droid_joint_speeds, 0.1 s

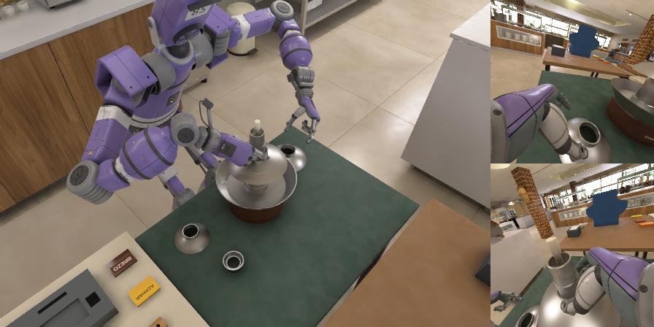R joints 90 60 -39 129 71 -62 80, 499 -89 241, 1 73 -69, 100 -2 -2, 35, tips 14 16 124, 15 86 126, 6 46 62, -10 44 56. L joints 107 84 -95 122 -87 16 -139, 471 192 83, -2 -73 -69, -100 3 0, 53, tips 15 0 124, 15 -93 125, 6 -44 74, -10 -40 66. Torso joints 297. Base. Camera 946 -652 977, -44 51 -74, 77 64 -1

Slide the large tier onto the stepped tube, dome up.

[0.05, 0.12, -0.26, 0.01, -0.08, 0.23, 0.04, 0.79, 0.000, 0.000, 0.000, 0.000, 0.000, 0.000, 0.000, 0.000, 0.000, 0.000, 0.000, 0.000, 0.01, 0.00, 0.01, 0.00, 0.01, 0.01, 0.00, 0.45, 0.000, 0.000, 0.000, 0.000, 0.000, 0.000, 0.000, 0.000, 0.000, 0.000, 0.000, 0.000, -0.006, 0.000, 0.000, 0.00]
